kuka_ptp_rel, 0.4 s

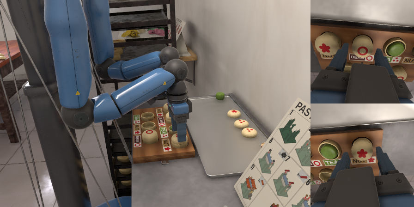R joints -18 -12 121 0 -109 11, 339 -129 71, 0 0 -100, 13 -99 0, 65. L joints -32 -7 116 0 -109 27, 339 53 72, 1 -1 -100, -8 -100 1, 65. Torso joints 745. Base. Camera 242 -934 544, 3 91 -40, 100 -6 -7

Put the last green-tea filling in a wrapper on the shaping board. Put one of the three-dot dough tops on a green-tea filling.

R: PTP_REL {A1 0.88, A2 9.57, A3 -7.49, A4 -0.28, A5 -2.56, A6 -10.04}
L: PTP_REL {A1 11.36, A2 4.67, A3 -3.10, A4 -0.22, A5 -1.66, A6 -11.47}
L: GRIP(59.1)
